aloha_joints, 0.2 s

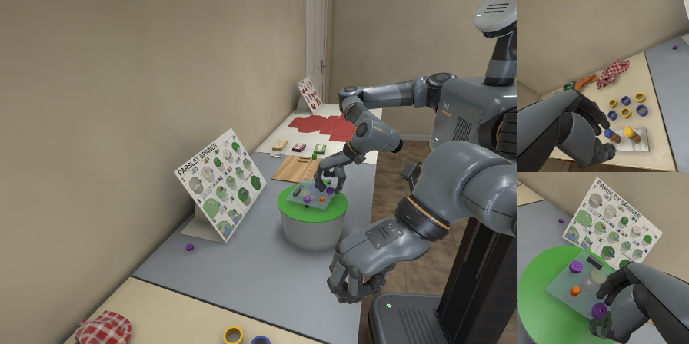R joints 78 34 -80 122 50 -107 125, 472 39 174, 0 1 -100, 91 -42 0, 31, tips 16 23 124, 26 70 125, 6 70 124, -13 40 66. L joints 96 125 -100 100 -79 52 -173, 475 520 289, -1 -1 -100, -97 -25 1, 23, tips 16 -27 124, 25 -67 125, 6 -67 125, -13 -40 66. Torso joints 693. Base. Camera 565 835 662, 15 -87 -47, -99 -13 -7
[1.680, 2.190, -1.753, 1.745, -1.387, 0.909, -3.014, 0.24, 0.016, -0.027, 0.124, 0.025, -0.067, 0.125, 0.006, -0.067, 0.125, -0.013, -0.040, 0.066, 1.356, 0.585, -1.397, 2.128, 0.865, -1.872, 2.190, 0.32, 0.016, 0.023, 0.124, 0.026, 0.070, 0.125, 0.006, 0.070, 0.124, -0.013, 0.040, 0.066, 0.693, 0.000, 0.000, 0.000]

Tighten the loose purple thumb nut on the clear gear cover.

[1.682, 2.191, -1.749, 1.747, -1.389, 0.914, -3.011, 0.24, 0.017, -0.027, 0.124, 0.025, -0.067, 0.125, 0.006, -0.067, 0.125, -0.013, -0.041, 0.066, 1.419, 0.695, -1.470, 2.209, 0.833, -1.674, 2.029, 0.31, 0.016, 0.023, 0.124, 0.026, 0.070, 0.125, 0.006, 0.070, 0.124, -0.013, 0.040, 0.066, 0.691, 0.000, 0.000, 0.000]
